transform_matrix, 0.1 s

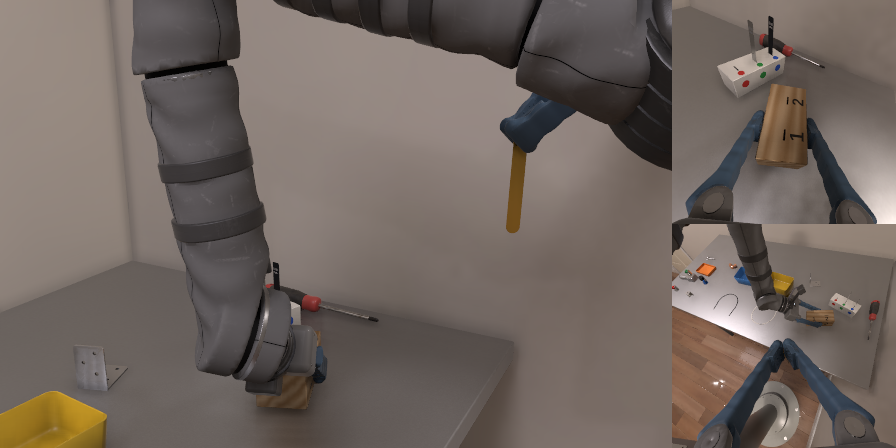R 242 317 343, -13 69 -71, 99 17 -1, 0. L 346 559 36, 82 0 -58, 0 -100 0, 59. Camera -380 412 431, 95 12 -28, 12 -99 0
right matrix: -0.117 0.985 -0.126 0.242 0.701 0.172 0.692 0.317 0.703 -0.008 -0.711 0.343; gripper: 0.000
left matrix: 0.575 0.003 0.818 0.346 0.000 -1.000 0.003 0.559 0.818 -0.002 -0.575 0.036; gripper: 0.059

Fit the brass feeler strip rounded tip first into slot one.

right matrix: -0.117 0.985 -0.126 0.242 0.701 0.171 0.693 0.317 0.704 -0.007 -0.710 0.343
left matrix: 0.574 -0.072 0.816 0.341 -0.043 -0.997 -0.058 0.547 0.818 -0.002 -0.575 0.058; gripper: 0.049
